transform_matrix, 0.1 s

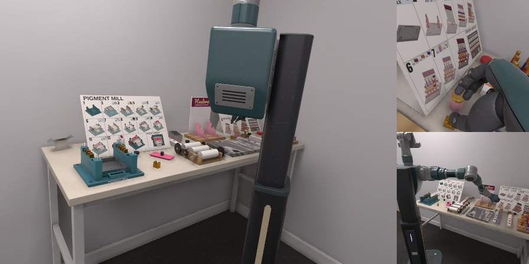R 185 -819 935, 35 -33 -88, -31 -92 22, 26, tips 15 26 125, 24 67 125, 6 67 125, -10 40 66, -21 40 59. Base. Camera -88 722 1213, 30 -92 -24, -94 -33 9
matrix: 0.882 -0.314 0.351 0.185 -0.198 -0.924 -0.328 -0.819 0.427 0.220 -0.877 0.935; gripper: 0.026; thumb: 0.015 0.026 0.125; index: 0.024 0.067 0.125; middle: 0.006 0.067 0.125; ring: -0.010 0.040 0.066; little: -0.021 0.040 0.059
base: 0.000 0.000 0.000

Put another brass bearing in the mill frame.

matrix: 0.860 -0.394 0.324 0.175 -0.267 -0.889 -0.372 -0.841 0.434 0.233 -0.870 0.912; index: 0.024 0.068 0.126; ring: -0.010 0.040 0.065; little: -0.021 0.040 0.058
